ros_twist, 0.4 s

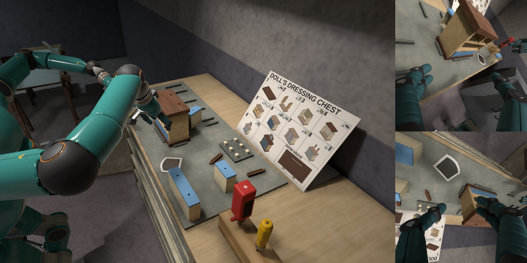R 583 -119 207, 35 28 -89, -47 88 9, 56, tips 0 -37 146, 12 36 147, -12 36 147. L 552 230 126, 46 -76 -47, -45 -65 62, 110, tips 0 64 146, 12 -63 147, -12 -62 147. Base. Camera 392 -797 689, 36 72 -60, 89 -45 0

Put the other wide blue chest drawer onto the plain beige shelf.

right_twist: {linear: {x: 0.000, y: -0.255, z: -0.081}, angular: {x: -0.42, y: 0.08, z: 1.39}}
right_gripper: {position: 0.056}
right_thumb: {thumb_x: 0.000, thumb_y: 0.000, thumb_z: 0.000}
right_index: {index_x: 0.000, index_y: 0.000, index_z: 0.000}
right_middle: {middle_x: 0.000, middle_y: 0.000, middle_z: 0.000}
left_twist: {linear: {x: 0.000, y: 0.000, z: 0.000}, angular: {x: 0.00, y: 0.00, z: 0.00}}
left_gripper: {position: 0.110}
left_thumb: {thumb_x: 0.000, thumb_y: 0.000, thumb_z: 0.000}
left_index: {index_x: 0.000, index_y: 0.000, index_z: 0.000}
left_middle: {middle_x: 0.000, middle_y: 0.000, middle_z: 0.000}
cmd_vel: {linear: {x: 0.000, y: 0.000}, angular: {z: 0.000}}
